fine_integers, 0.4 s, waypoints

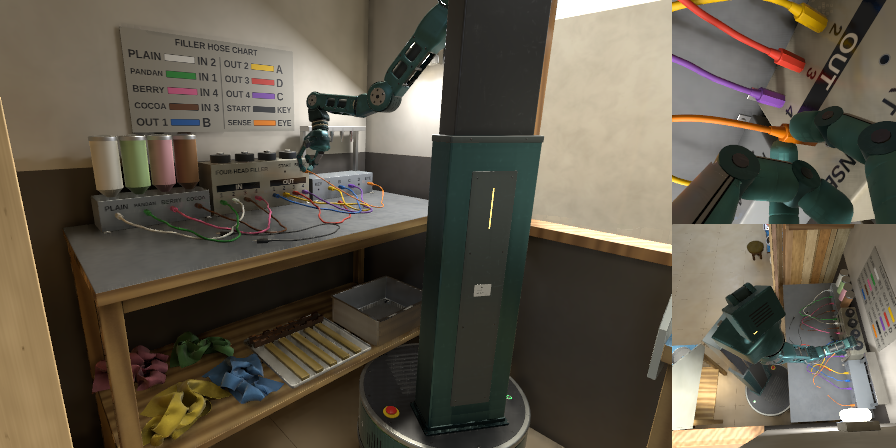R 424 383 133, 29 29 -91, 82 42 39, 19, tips 0 29 106, 12 7 150, -10 6 149. Base. Camera -995 522 298, 95 -17 -25, -17 -99 1
42354,38258,13315,15189,25630,6214,1930,0,2915,10606,1155,667,14990,-984,568,14913,0,0,0

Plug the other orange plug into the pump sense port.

42924,38536,13338,15454,25800,6618,1947,0,2922,10599,-1039,-630,13300,1158,-699,13298,7,0,0
